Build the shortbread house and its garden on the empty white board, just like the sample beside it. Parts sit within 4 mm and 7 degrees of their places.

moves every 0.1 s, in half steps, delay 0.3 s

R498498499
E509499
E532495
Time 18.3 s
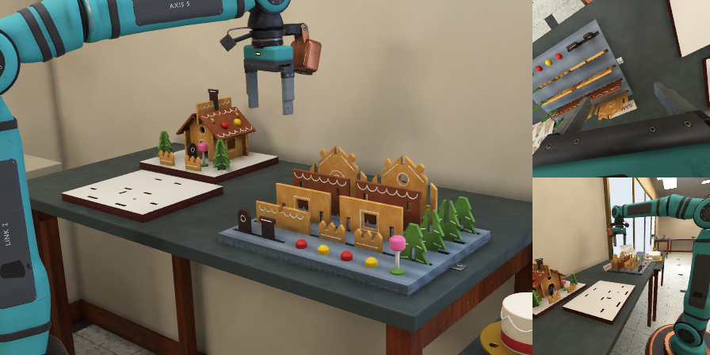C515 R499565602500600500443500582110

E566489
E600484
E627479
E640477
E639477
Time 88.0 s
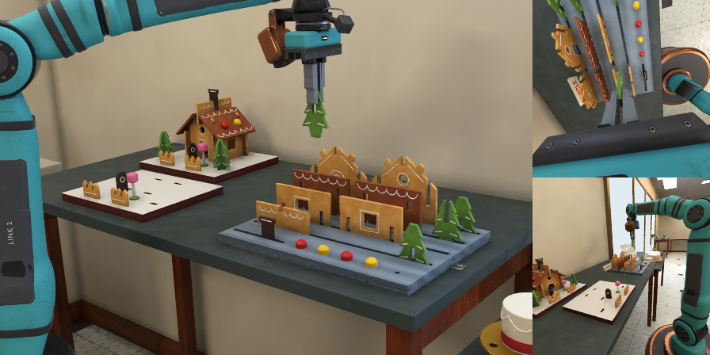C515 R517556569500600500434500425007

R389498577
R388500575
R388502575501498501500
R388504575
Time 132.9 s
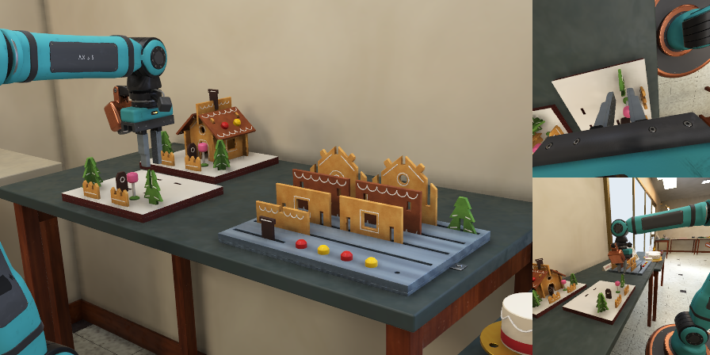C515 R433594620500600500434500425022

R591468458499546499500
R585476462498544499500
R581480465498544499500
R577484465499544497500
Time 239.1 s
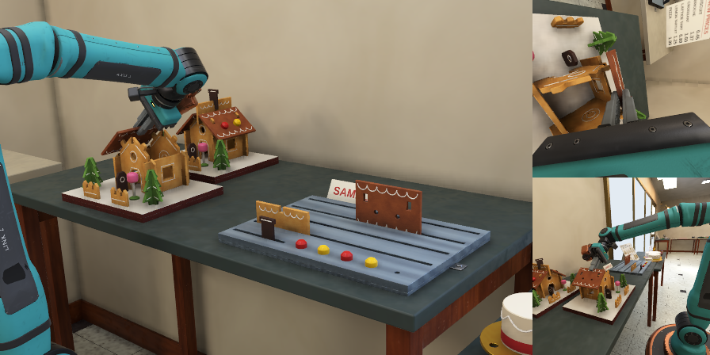C515 R419584663442564550451423541007

R505506493
R505508493
R505508493
R505506493
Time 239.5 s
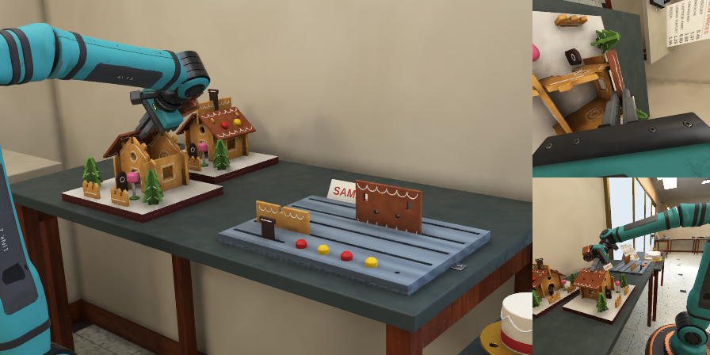C515 R421586662442564550451423541007

hold
R502500496
hold
hold
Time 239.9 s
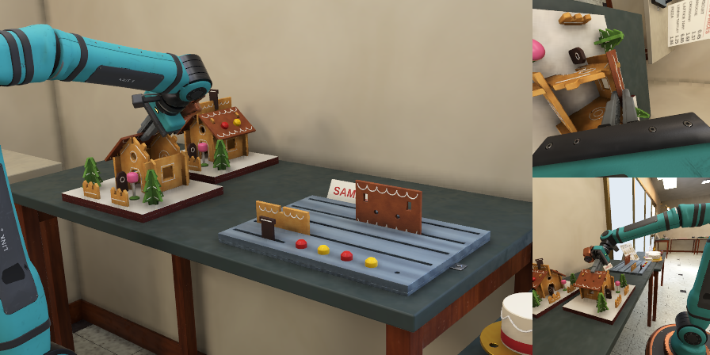C515 R421588661442564550451423541007

hold
hold
hold
hold
hold
hold
R499498498
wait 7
R499498498500500500506
hold
hold
hold
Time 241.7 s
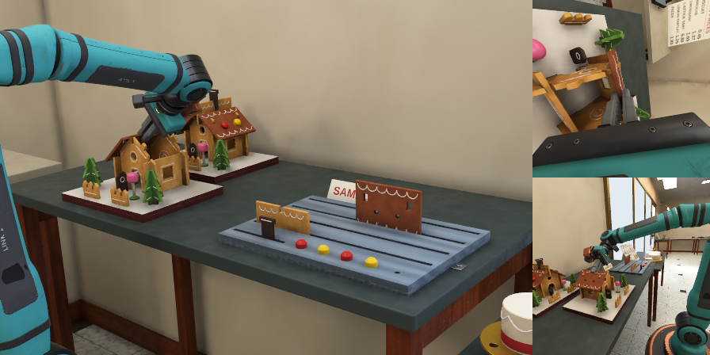C515 R422588661442564550451423541007

R508488491
R517478480
R530468470
R539464465
R555462454494504500500
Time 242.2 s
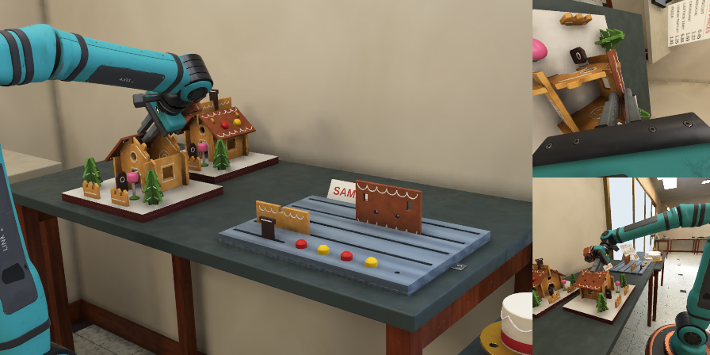C515 R422587660442564550451423541013

R570462444487508500513
R587468433480514501500
R600474425474518502500
R604482422469524501500
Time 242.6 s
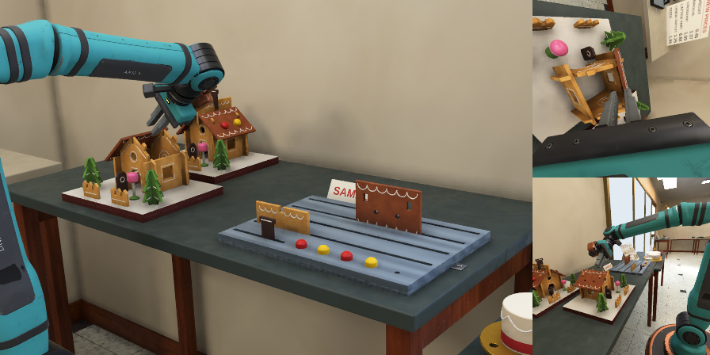C515 R431581653443565550452424543013

R604486422466526501500
R600490425466528501500
R596494428465530501500
R593498431465532499500
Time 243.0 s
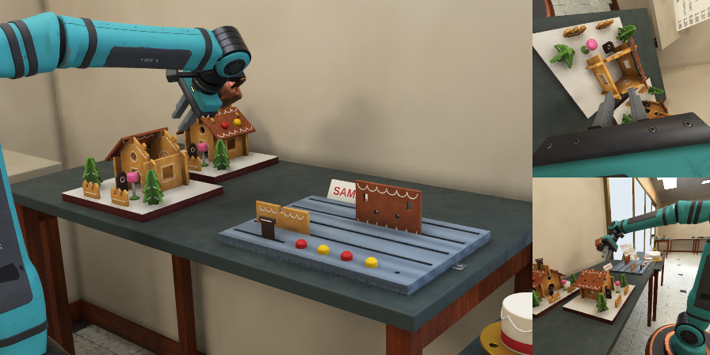C515 R449576640448572546459432561026

R590498434467532498500
R587500437468532496500
R585502439470532497500
R583502438470534496500
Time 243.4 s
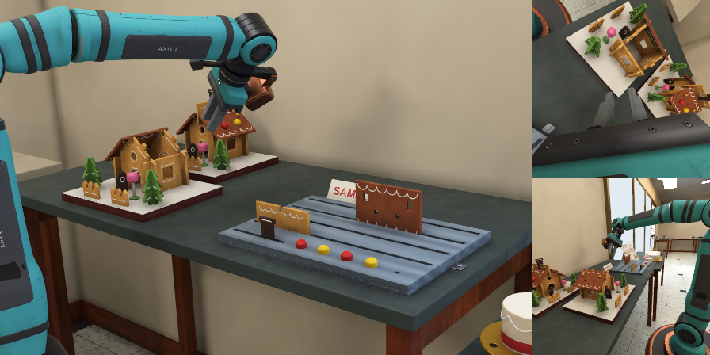C515 R467576627456581539473447580026

R583504439471534494500
R583504440470536494500
R584506442472536493500
R583504440474536493500
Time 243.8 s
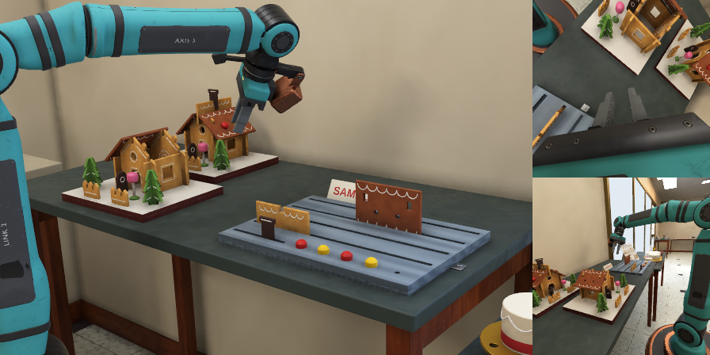C515 R484576615465589530493465594026

R583506439475536492500
R585508438475536491500
R586510439476538490500
R590512437477538489500
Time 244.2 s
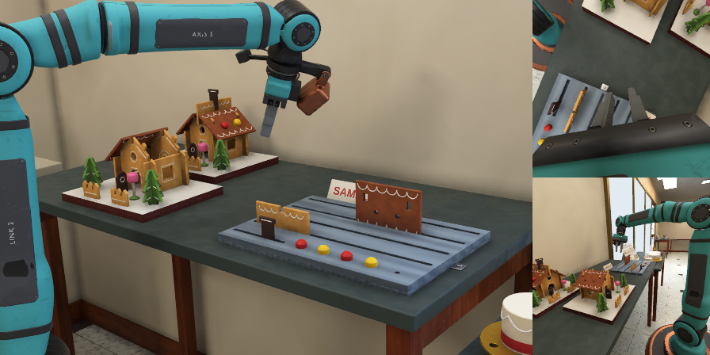C515 R498577605474594523512479597026

R593510435478538488500
R598514431478538487500
R602516429480540484500
R605520427481538485500
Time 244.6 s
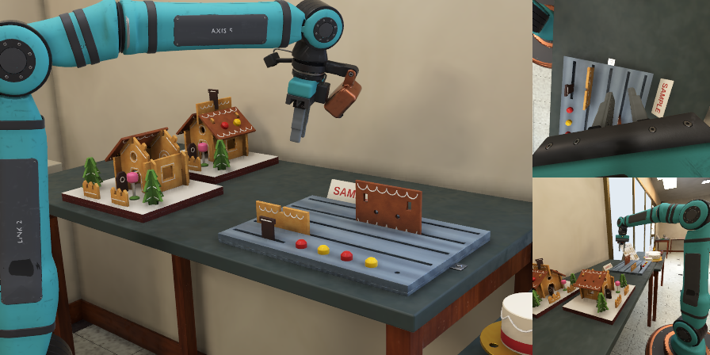C515 R514579594483598514534492594026

R607522426485536486500
R604528429487530487500
R597532433490524490500
R579538445492514493500
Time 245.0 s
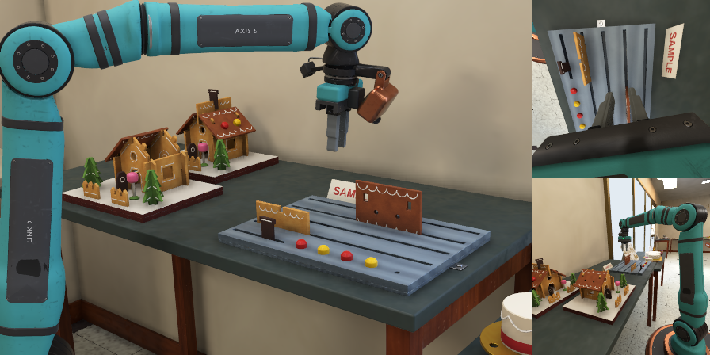C515 R533582581494600505555499583026

R562540459496506495500
R534538475
R515530490
R501518499
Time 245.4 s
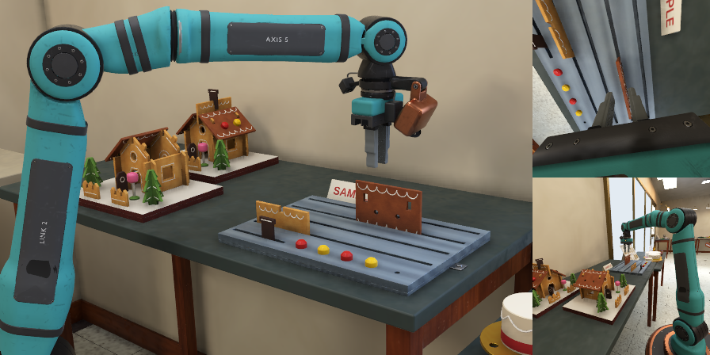C515 R550589569499600500566500575026

hold
hold
hold
hold
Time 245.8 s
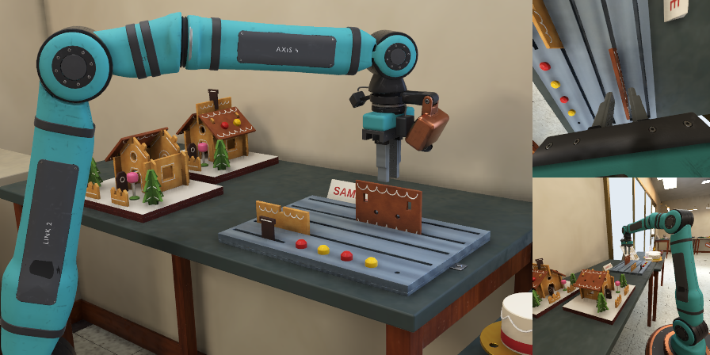C515 R554594567500600500566500575026

hold
hold
R497496503
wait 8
R497496500500500500474
hold
hold
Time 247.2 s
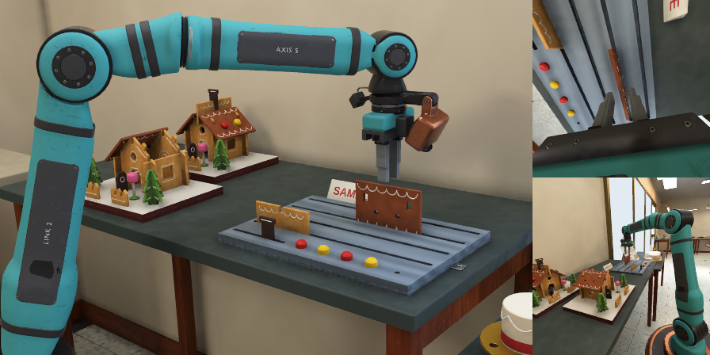C515 R554594567500600500566500575026

hold
R496498501500500500526
hold
hold
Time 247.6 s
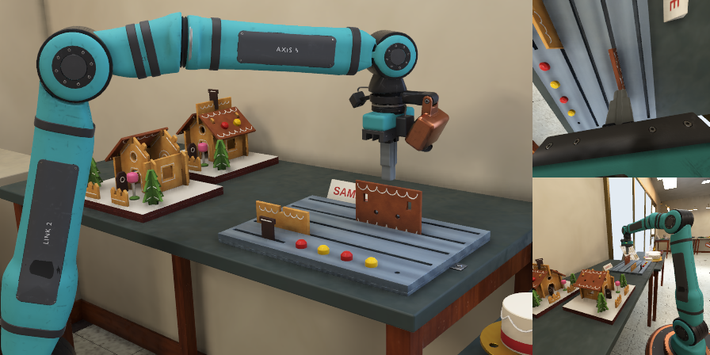C515 R554594567500600500566500575000

hold
hold
hold
R497506500
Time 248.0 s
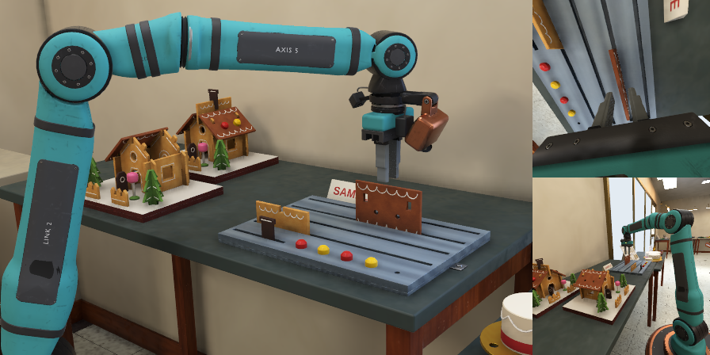C515 R553594567500600500566500575026

R496514501500502500500
R496524501
R496528501
R497526500
R497518500
hold
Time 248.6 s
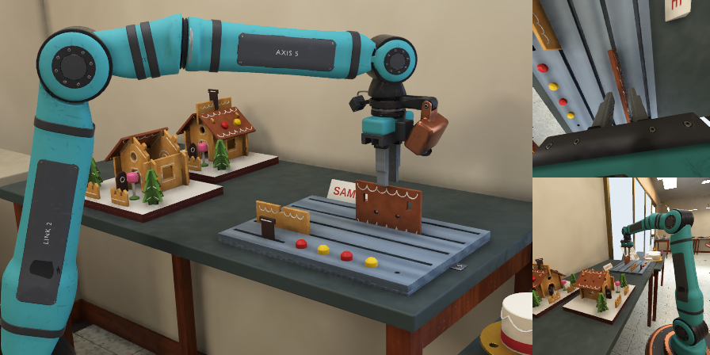C515 R553597567500600500567500574026

hold
hold
R497498500499500499482
hold
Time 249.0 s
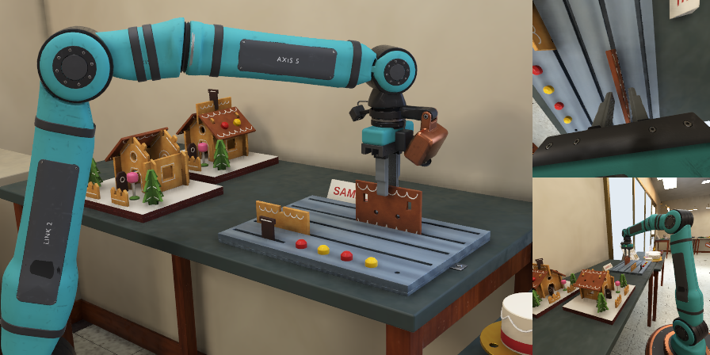C515 R553601567500600500567500574026

hold
hold
hold
hold
hold
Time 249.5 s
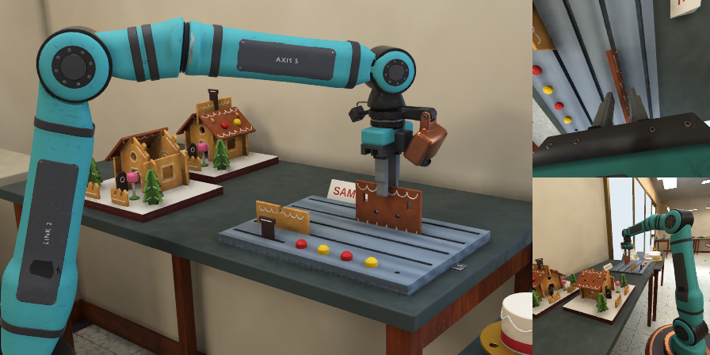C515 R553601567500600500567500574026

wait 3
R499484501
R497470503
R491456505
R481452512
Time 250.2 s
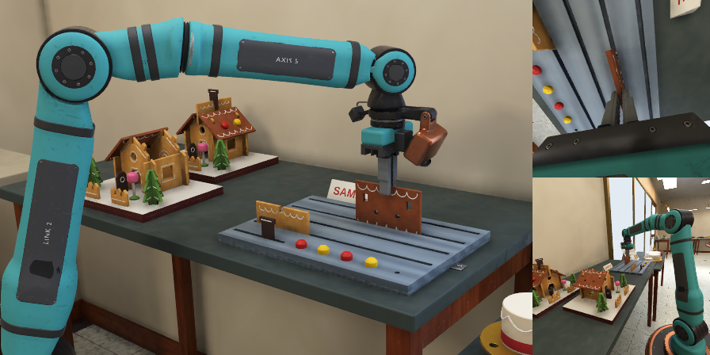C515 R553601567500600500567500574007

R462450523499496499500
R443450538497490497500
R423452552495482494500
R410454561492474491500
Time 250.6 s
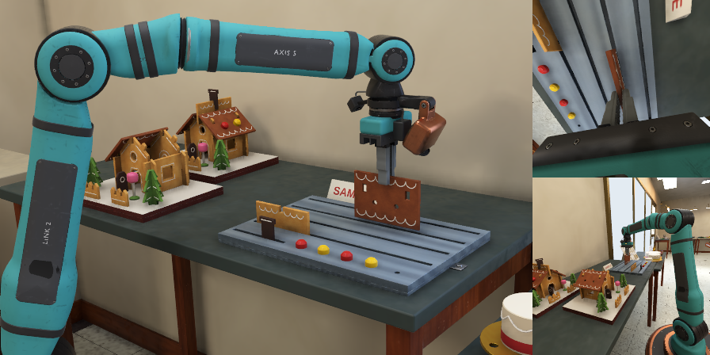C515 R552595568500600500567500574007

R401458566488468489500
R400462567486464488500
R402466565485462488500
R407470563483460489500
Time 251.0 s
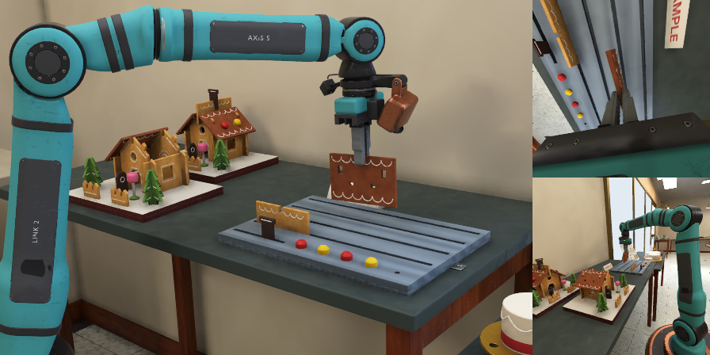C515 R540587576504600497559500581007

R411474560482460491500
R415478557481460490500
R416480554481462492500
R418480553480462493500
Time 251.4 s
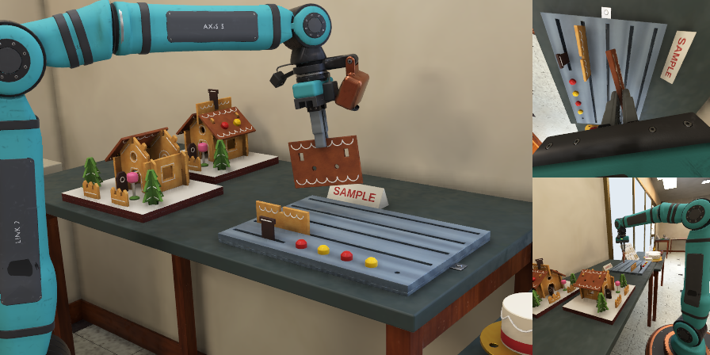C515 R522581588513598489539505592007

R420482553480462493500
R422484552479462495500
R423484551478464495500
R424484552476464496500
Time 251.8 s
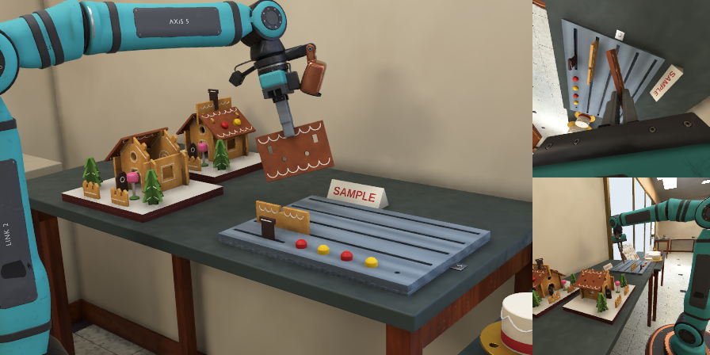C515 R507577599523595480515516597007

R423486552476464497500
R420488553474464497500
R420488553474466498500
R419490555471466499500
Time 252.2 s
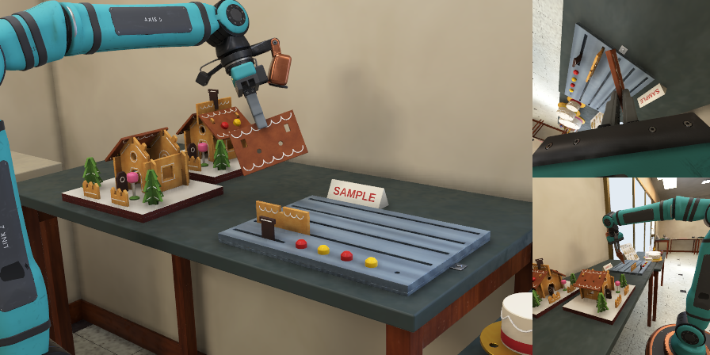C515 R493575608532591473493530595007

R417492557471468500500
R413494558470468500500
R408496563471468501500
R404498566470468503500
